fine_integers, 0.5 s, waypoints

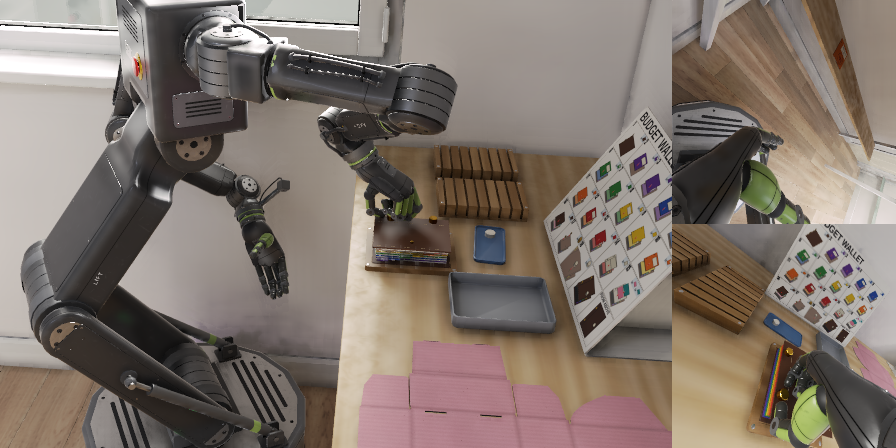R 344 -244 823, 0 0 -100, 77 -64 0, 12, tips 17 28 107, 17 66 108, 6 44 74, -10 40 66, -21 39 59. L 175 -23 607, -40 -91 -8, -52 16 84, 96, tips 15 12 123, 21 -106 124, 4 -106 125, -13 -107 122, -28 -104 102. Base. Camera -338 -1427 1616, 37 78 -51, 91 -41 3
34381,-24399,82283,-28432,-13311,-50,1163,1701,2810,10676,1736,6585,10782,647,4362,7402,-982,4028,6582,-2137,3944,5941,17539,-2335,60718,14556,-7770,1226,9600,1502,1198,12309,2111,-10566,12424,399,-10619,12530,-1255,-10691,12154,-2815,-10436,10222,0,0,0

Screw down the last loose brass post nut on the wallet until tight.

34344,-24342,82269,-29166,-11564,-71,415,1801,3310,10676,1783,5865,10792,644,4390,7358,-983,4029,6593,-2090,3950,5954,17526,-2333,60718,14555,-7767,1223,9600,1502,1196,12309,2111,-10564,12424,399,-10617,12530,-1256,-10692,12153,-2816,-10435,10223,15,16,0
